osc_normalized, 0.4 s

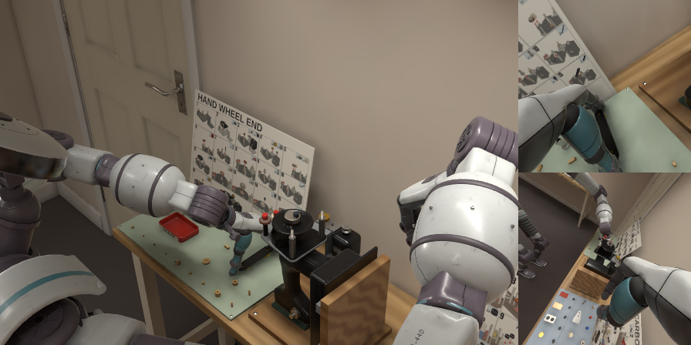R 686 -416 1167, -2 -17 -99, 10 98 -17, 4, tips 22 40 153, 24 76 155, 8 54 93. L 725 119 788, 1 0 -100, -100 0 -1, 119, tips 21 15 151, 34 -128 154, 9 -129 155. Base. Camera -111 -908 1948, 53 63 -56, 75 -67 -4

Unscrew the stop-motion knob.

[0.000, 0.000, 0.000, 0.000, 0.000, 0.000, 0.93, 0.000, 0.000, 0.000, 0.000, 0.000, 0.000, 0.000, 0.000, 0.000, -0.017, -0.009, 0.363, 0.000, 0.000, 0.000, -0.73, 0.000, -0.093, 0.010, 0.000, 0.054, 0.001, 0.000, 0.042, -0.006, 0.000, 0.000, 0.000]
